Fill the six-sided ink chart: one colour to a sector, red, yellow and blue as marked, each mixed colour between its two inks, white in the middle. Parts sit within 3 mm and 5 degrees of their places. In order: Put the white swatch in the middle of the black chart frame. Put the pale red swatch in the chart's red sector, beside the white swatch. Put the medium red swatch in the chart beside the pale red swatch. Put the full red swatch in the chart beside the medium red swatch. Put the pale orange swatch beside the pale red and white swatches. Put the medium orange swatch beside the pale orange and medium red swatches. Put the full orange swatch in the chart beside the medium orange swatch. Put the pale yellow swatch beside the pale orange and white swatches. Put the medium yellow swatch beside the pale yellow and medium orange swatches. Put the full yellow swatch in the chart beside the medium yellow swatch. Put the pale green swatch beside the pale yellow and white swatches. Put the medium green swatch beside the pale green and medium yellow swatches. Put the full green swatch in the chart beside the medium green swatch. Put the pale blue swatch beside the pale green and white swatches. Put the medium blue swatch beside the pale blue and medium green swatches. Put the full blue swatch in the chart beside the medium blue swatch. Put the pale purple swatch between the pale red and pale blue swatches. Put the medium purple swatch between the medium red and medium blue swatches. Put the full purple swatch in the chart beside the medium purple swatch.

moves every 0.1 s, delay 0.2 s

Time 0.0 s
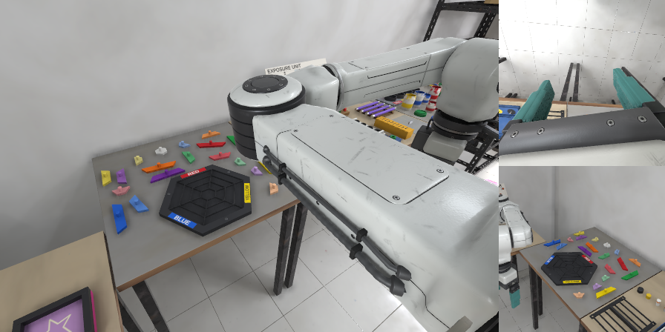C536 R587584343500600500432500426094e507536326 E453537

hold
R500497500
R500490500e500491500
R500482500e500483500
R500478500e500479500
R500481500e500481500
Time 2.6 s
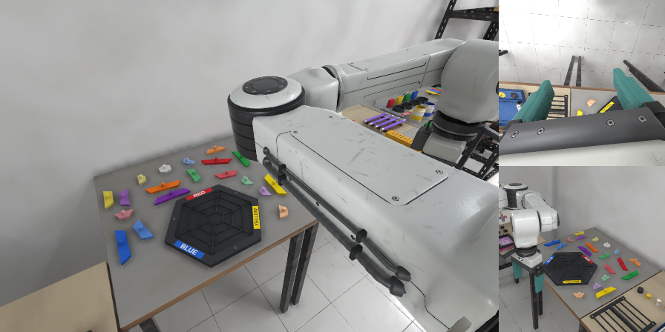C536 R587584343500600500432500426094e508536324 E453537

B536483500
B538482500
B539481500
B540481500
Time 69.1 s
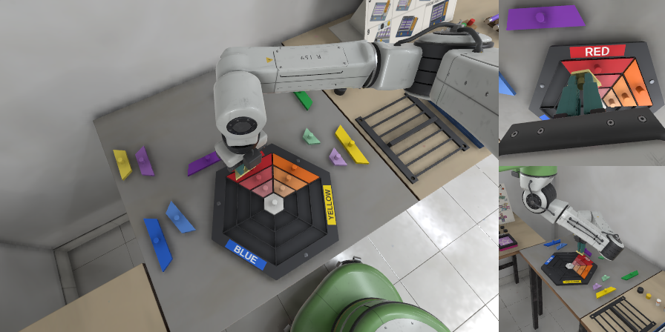C565 R499635308499600501573500568012e580571327 E455566

R545508472499461500500e527475498
R534513479499470499500e517483499
R520514488500481499500e507492500
R510512494500491500500e502497500
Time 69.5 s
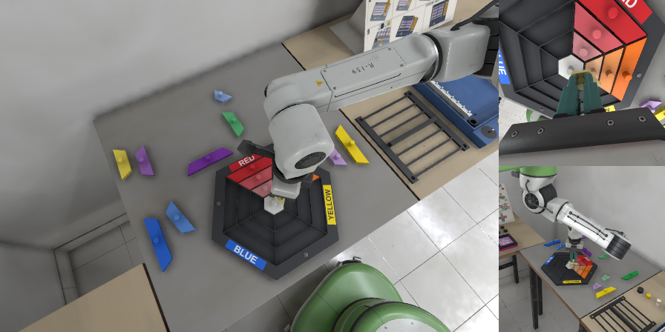C565 R521636294499600500518500598012e595559327 E455566

hold
R501502500
hold
hold
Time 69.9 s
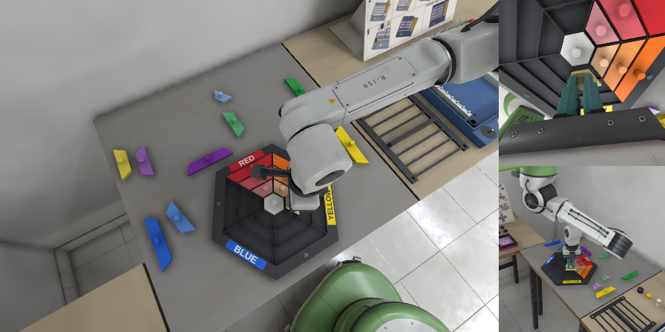C565 R527641291500600500500500600012e597557327 E455566

R500506500
R500511500
R500512500
R500509500500499500500
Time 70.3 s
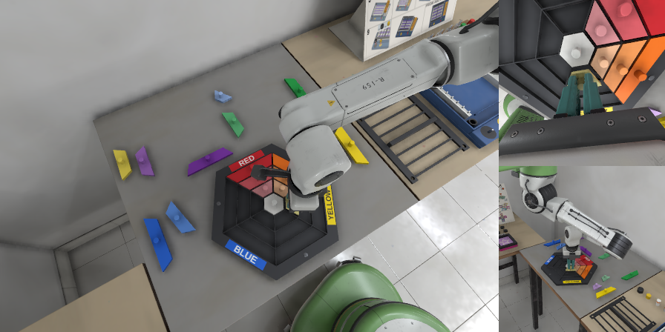C565 R527643291500600500500500600012e597558327 E455566

R500506500
R500504500500500500513
hold
hold
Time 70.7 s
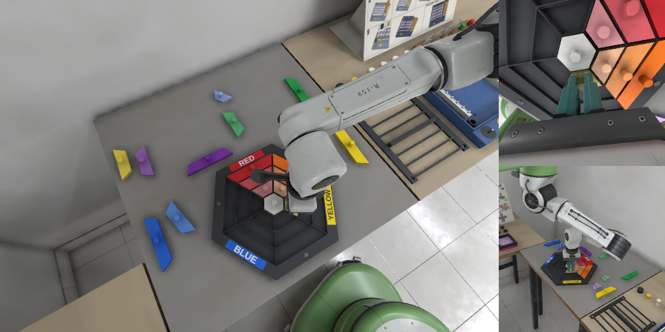C565 R527647291500600500499500600012e596559326 E455566

hold
hold
hold
hold
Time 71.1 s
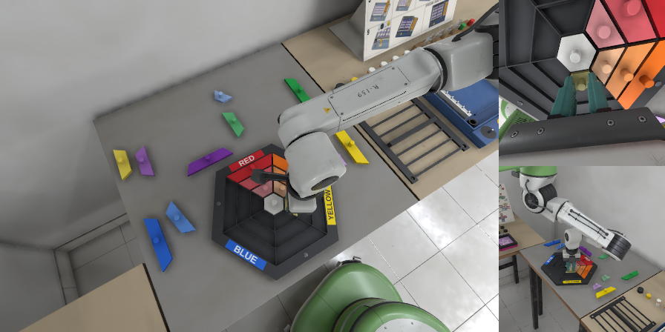C565 R527647291500600500500500600025e596560326 E455566

hold
R500493500
R499486500
R493482502500504500500
R485482504500510500513
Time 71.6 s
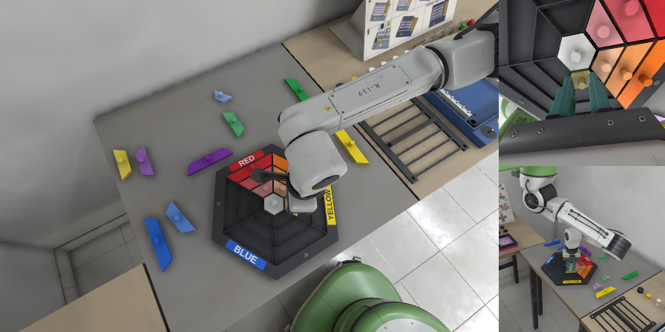C565 R527645291500600500500500600025e596559327 E455566

R470485508500518500500e484518500
R456491511500526500500
R446496513500532500500
R442499515500535500500
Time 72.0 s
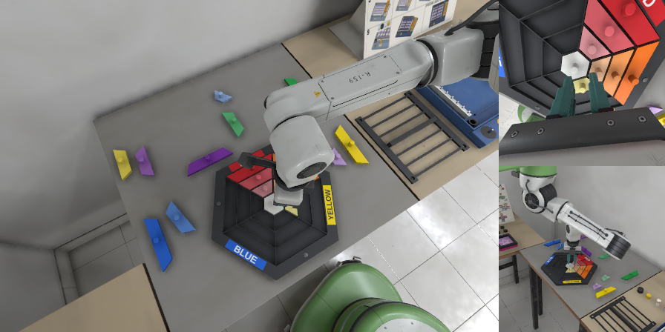C565 R517638293500600500519500598025e593561327 E455566

R440500516500536500500
R440500516501536500500
R439500516501536500500e448525491
R439500516501537501500
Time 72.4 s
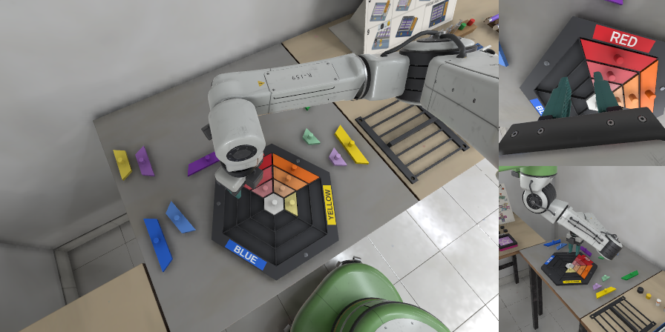C565 R493638300500600499564500576038e574575326 E455566

R439500516501537501500
R439500516501536501500
R439500516501536500500
R439500516501537501500
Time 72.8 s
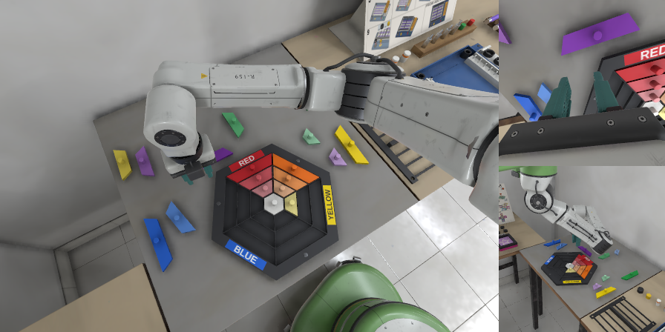C565 R467638306500600500594500533038e552583323 E455566

R439499517501537501500
R439499518501536501500
R439500517501536501500
R441501516501535501500
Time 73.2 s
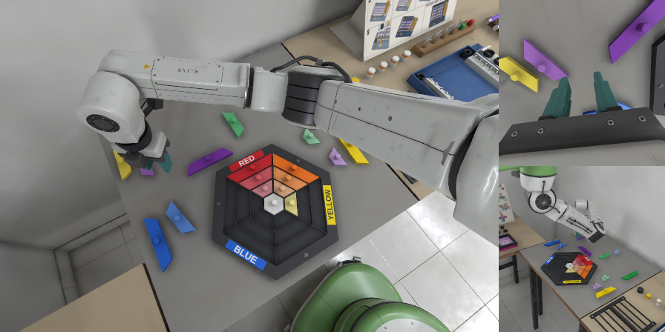C565 R442638313501600499598499480038e528582319 E455566

R449504514501529501500
R461507511502522501500
R477507508502514501500
R489505505
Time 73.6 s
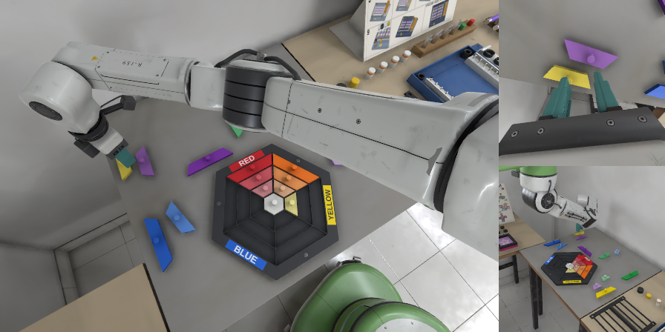C565 R420640318501600498579498438038e504572311 E455566

R496503503501502501500
hold
R499499501
hold
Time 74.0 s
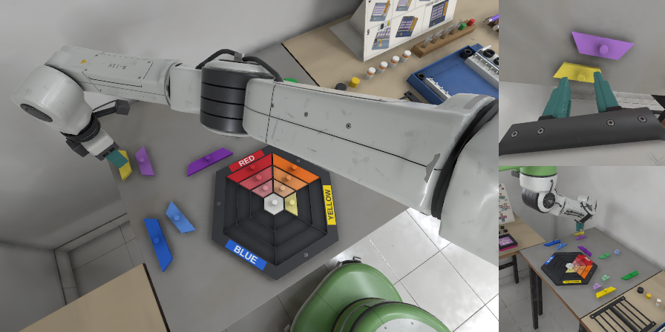C565 R416642319501600500573499431038e496569307 E455566

R500500501
R500508501
R500515500500499501462
R500516499
R500512500500500500500
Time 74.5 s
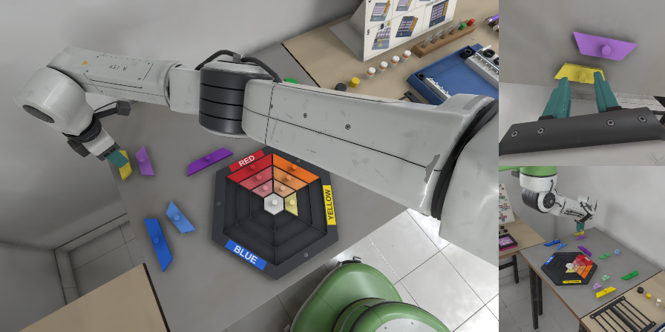C565 R415644320500600500573500431038e496569307 E455566

R500507500
hold
hold
hold
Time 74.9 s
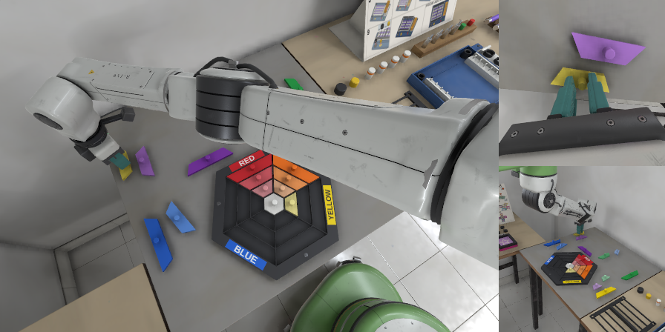C565 R415649320500600500573500432017e495570305 E455566

hold
hold
R500489500
R501479499500499500500
R507472498500495500500
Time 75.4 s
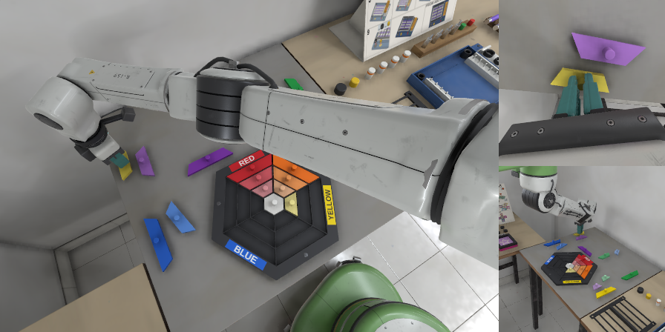C565 R415649320500600500573500432012e495570305 E455566

R517472496500490500500
R533477493500480500500
R547485489500470499500
R558493486500463499500
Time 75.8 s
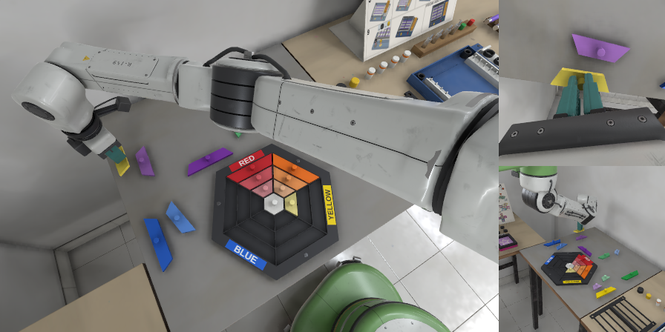C565 R419638319499600500578501437012e501570311 E455566

R563499484499459499500e560523515
R565501483499458499500
R566500483500458499500
R566500484500458499500
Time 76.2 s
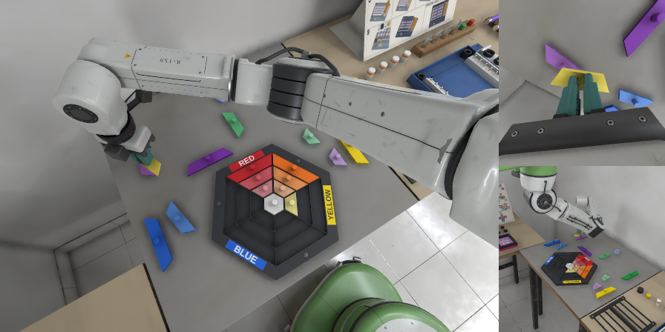C565 R441634314499600501598501482012e524579319 E455566

R566501484499457499500
R565501484499457499500
R566500484500458499500
R566500484500458499500
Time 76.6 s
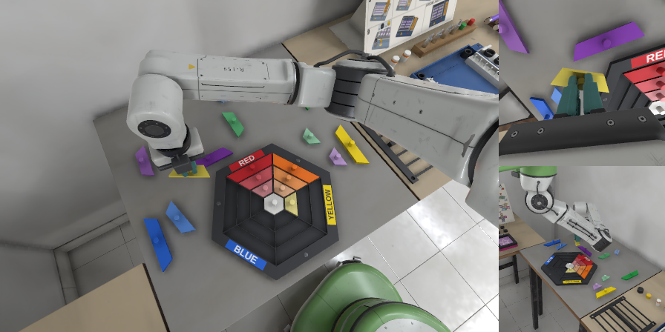C565 R468634307499600500591501542012e550582323 E455566

R566500485500458499500
R565500484500457499500e556470504
R565501484500457499500e554465502
R565502485499458499500e551459500
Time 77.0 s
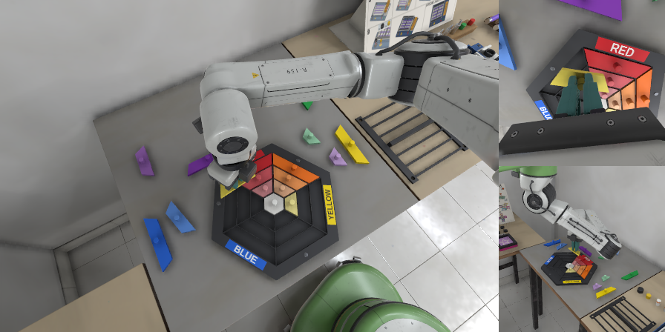C565 R496634300499600501550500586012e575574327 E455566

R563504486499460499500
R553508488500466499500
R541513491500474499500
R524514495500484499500
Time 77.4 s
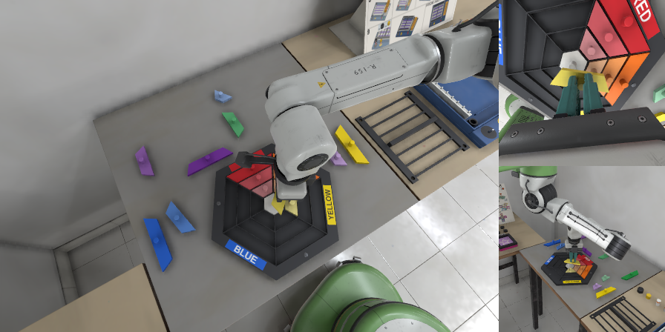C565 R523635294499600500492500600012e597558327 E455566

R511511498500493500500
R503506500500498500500
R501502500
hold
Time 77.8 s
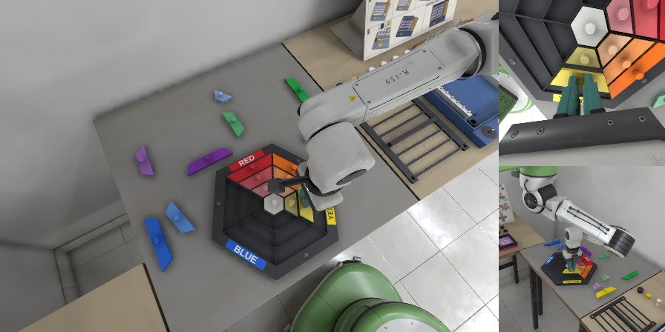C565 R534641291500600500466499594012e603551326 E455566

hold
R500506500
R500512500
R501512500
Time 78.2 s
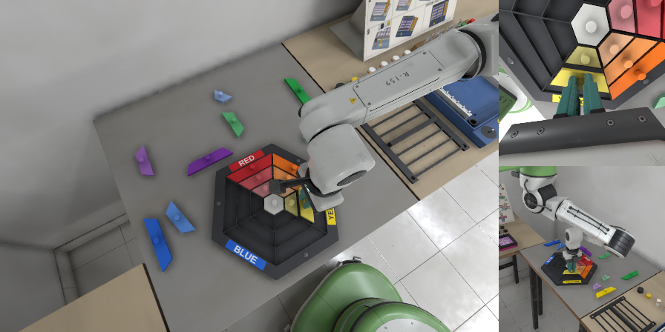C565 R535641291500600500466500594012e603551326 E455566

R501509500
R500505500
R500503500500499500513
R500502500
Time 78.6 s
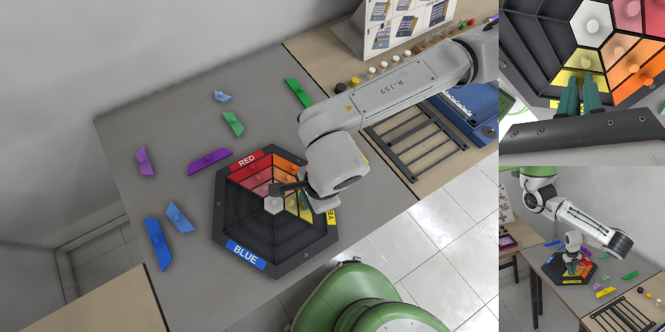C565 R535646291500600500466500594012e603553325 E455566

R500501500500500500500
hold
hold
hold
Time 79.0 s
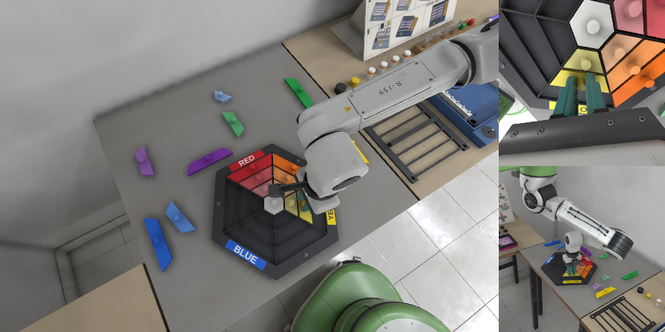C565 R535647291500600500466500594022e602554325 E455566

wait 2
R500493500e502499498
R501486500
R504482504
R509482511500499500513
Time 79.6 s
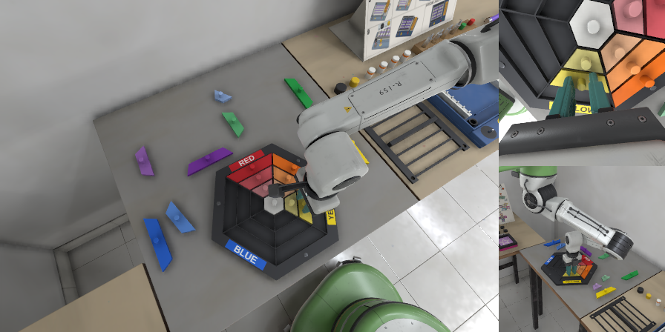C565 R535646291500600500466500594025e603554325 E455566

R518486522500498500500
R526491531500498500500
R532495537500498500500
R535498541500497500500e524459487
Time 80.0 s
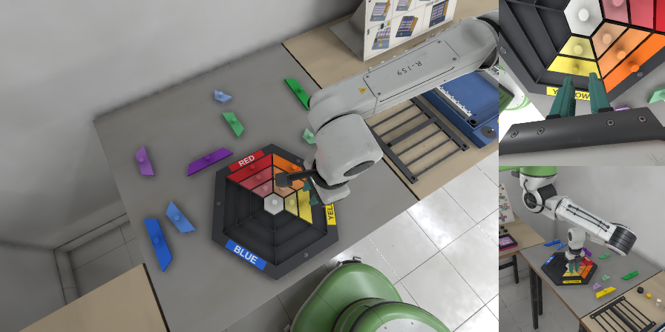C565 R539639296500600500464500593025e607544325 E455566

R536500543500497500500e526472480
R536500543500497500500e527484475
R536501542500497500500e529493472
R535502540500497500500e523497476
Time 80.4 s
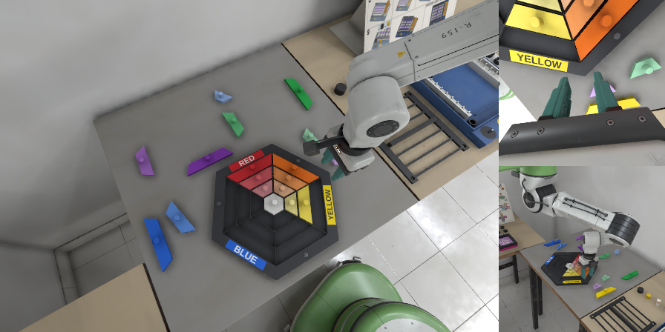C565 R553638313500600500461500592038e618528320 E455566

R529506534500497500500e518508479
R522508526500497500500e513512484
R513508515
R505507507
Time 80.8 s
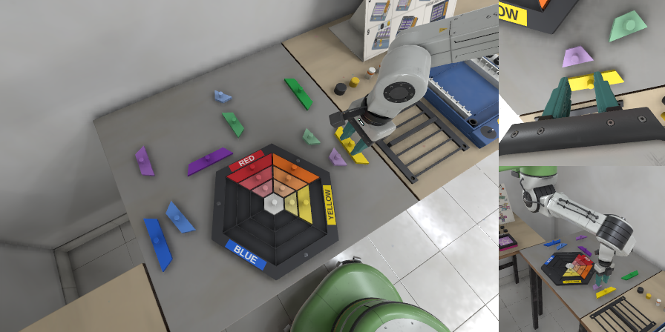C565 R567639329500600500457500590038e627527309 E455566

R501504502
hold
hold
hold
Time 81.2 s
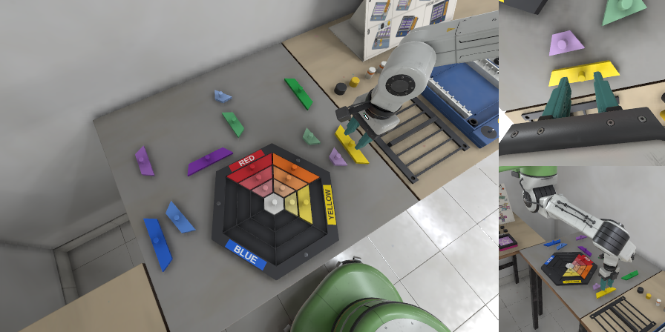C565 R570642334500600500456500590038e629530308 E455566

hold
R500508500
R500515500500500500462
R500517500
R500512500
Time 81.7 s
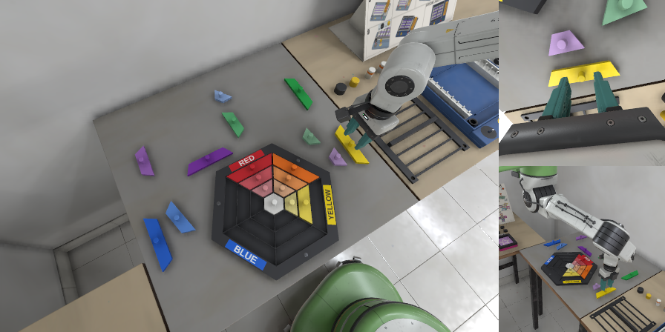C565 R570643334500600500456500590038e628531308 E455566

R499507499
R500502500
hold
hold
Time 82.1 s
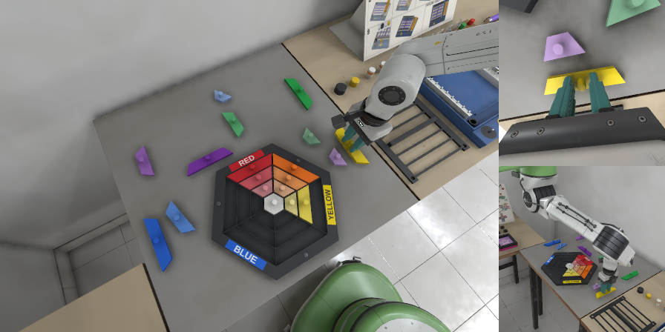C565 R570649333500600500456500590017e627535308 E455566

hold
hold
R500489500
R500479499
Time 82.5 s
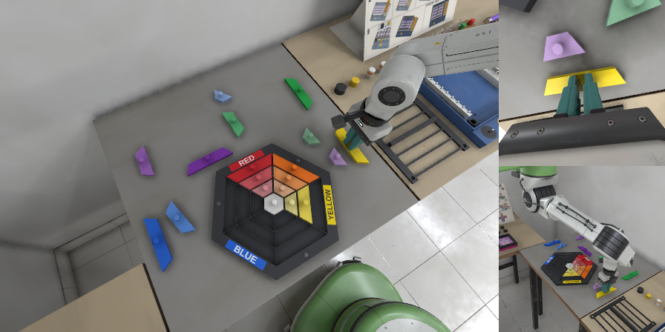C565 R570649333500600500456500590012e627535308 E455566

R496472494500502500500
R491472486500504500500
R482478473500508500500e504493496
R474486461500512500500e501507498
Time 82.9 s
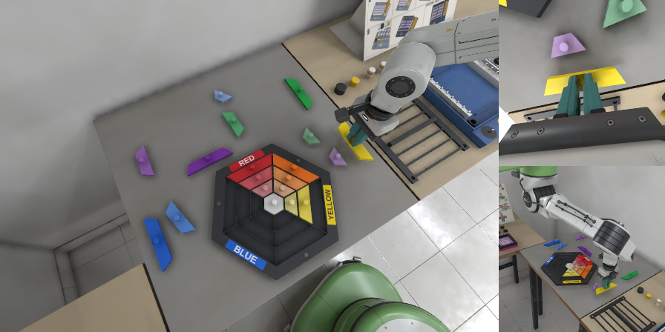C565 R569640332500600500458500591012e628530308 E455566

R468494451500515500500e498520501
R466498448500516500500e494531503
R465501446499517500500e490541504
R466503448499517500500e485549503
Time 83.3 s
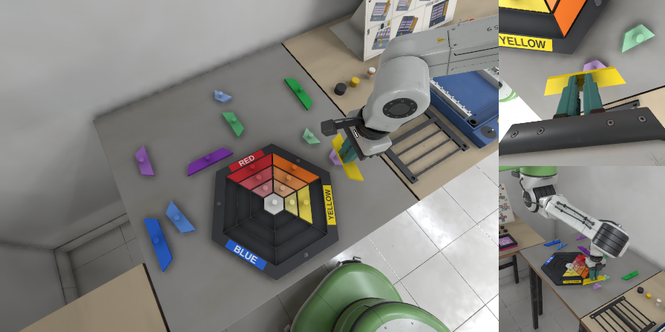C565 R556635312500600501477499597012e628535307 E455566

R472508456500514500500e484549500
R478513467500510500500e485544498
R487513480500506500500
R494511490500503500500
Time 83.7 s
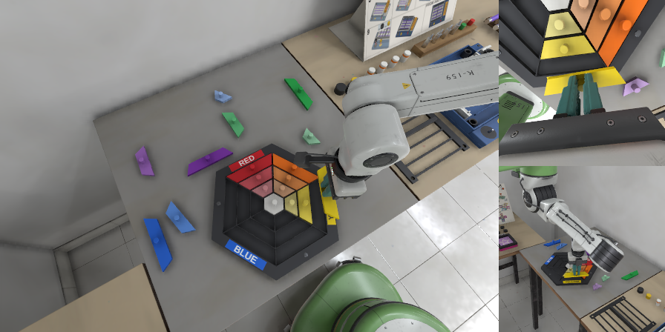C565 R545637295500600500496500600012e624550308 E455566

R499506497
hold
hold
R499506500
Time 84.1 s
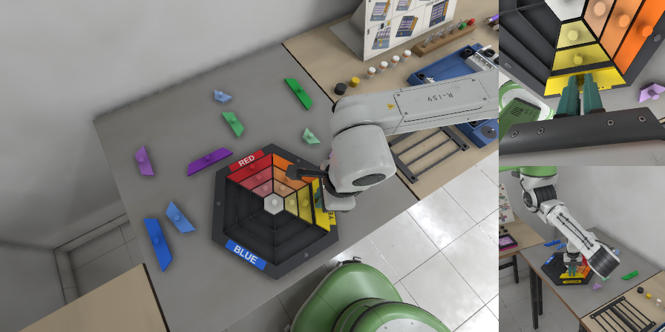C565 R543641291500600500500500600012e621559307 E455566

R499512500
R499513500
R501509500
R500506500
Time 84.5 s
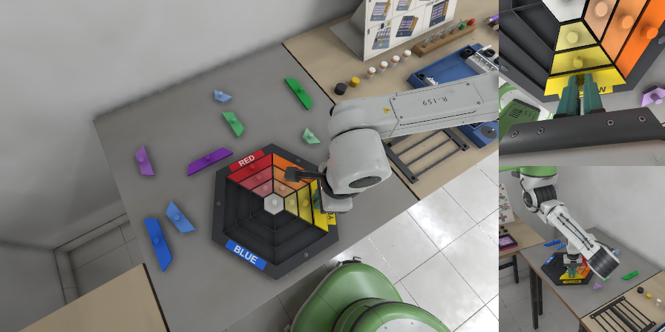C565 R543644291500600500500500600012e620560307 E455566

R500504500500500500513
hold
hold
hold
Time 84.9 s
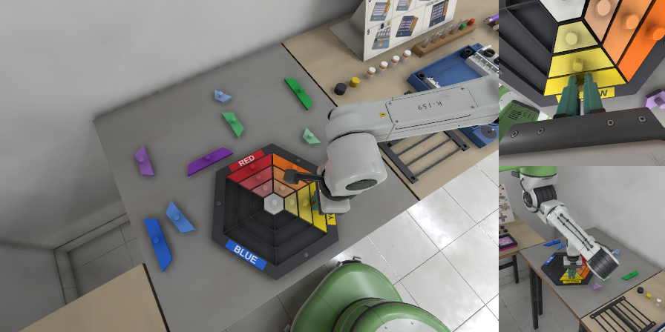C565 R542647291500600500500500600012e620561307 E455566

hold
hold
hold
hold
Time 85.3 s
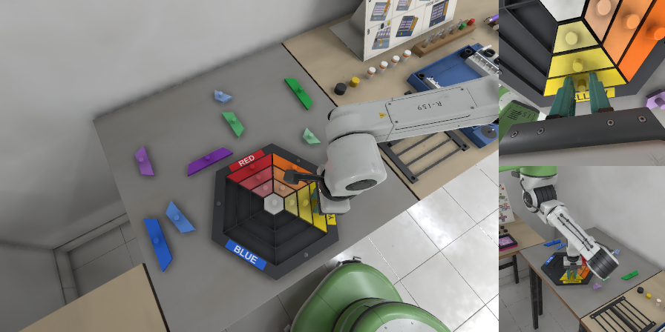C565 R543647291500600500500500600025e620561307 E455566

R500493500
R500486501
R500481507500498500500
R500481516500494500513e501482509
R500485531500488500500
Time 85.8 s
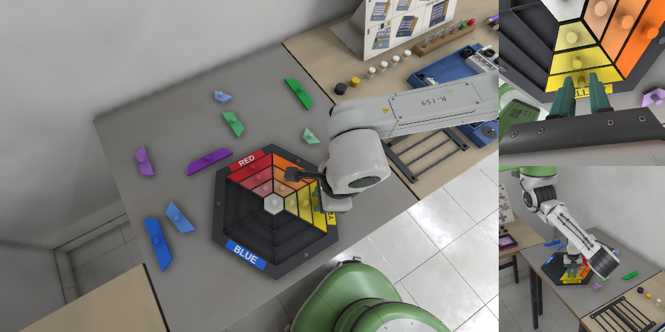C565 R543643291500600500500500600025e620560307 E455566

R501491545500484500500
R501495555500480500500
R501498559500478500500e490468520
R501501561500477500500e489475517
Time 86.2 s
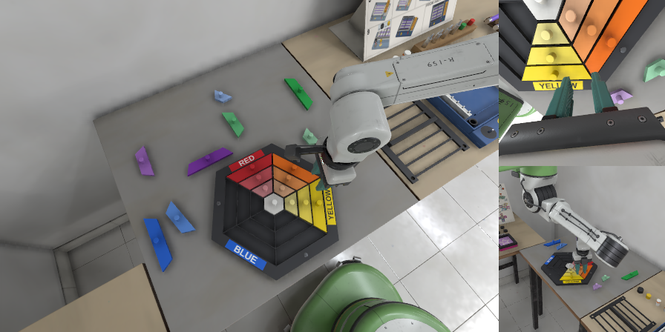C565 R543638306500600500481500598036e619549314 E455566

R501502559500478500500e487482515
R500505550500482500500
R500508538500486500500
R501509522500491500500
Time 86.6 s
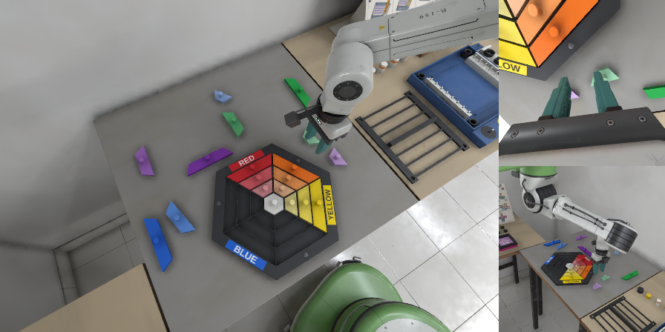C565 R543638331500600500451500587038e614538321 E455566

R501507510
R500504502501499501500
R500501500
R500500499500500500500
